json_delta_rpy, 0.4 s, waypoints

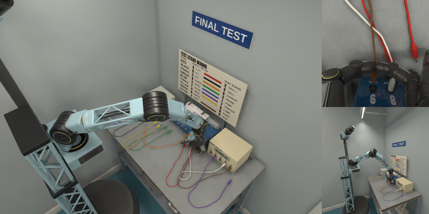R 708 -345 25, 2 1 -100, -3 100 1, 0, tips 0 -12 158, 30 109 170, 0 8 161, -30 96 176. Camera -35 -910 1326, 45 56 -69, 76 -65 -4

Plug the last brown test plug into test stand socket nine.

{"arm": {"position": {"x": -7.2, "y": 0.3, "z": 4.8}, "rotation": {"roll": -0.4, "pitch": 0.3, "yaw": 0.0}, "thumb": {"thumb_x": 0.0, "thumb_y": 5.8, "thumb_z": -3.8}, "index": {"index_x": 0.0, "index_y": -0.5, "index_z": 0.4}, "middle": {"middle_x": 0.0, "middle_y": -9.2, "middle_z": -5.3}, "ring": {"ring_x": 0.0, "ring_y": -0.4, "ring_z": 0.2}}}
